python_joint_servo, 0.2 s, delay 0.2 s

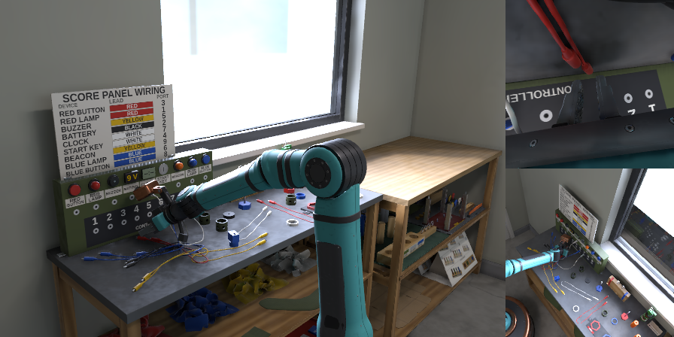R joints -9 2 116 64 21 -76, 783 186 885, 69 43 -58, -53 85 0, 19. Camera -524 739 1508, 76 -58 -28, -61 -80 1
arm.servo_j([-0.156, 0.035, 2.021, 1.109, 0.362, -1.320])
arm.gripper.move(0.019)

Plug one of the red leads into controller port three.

arm.servo_j([-0.163, 0.056, 2.037, 1.197, 0.335, -1.406])
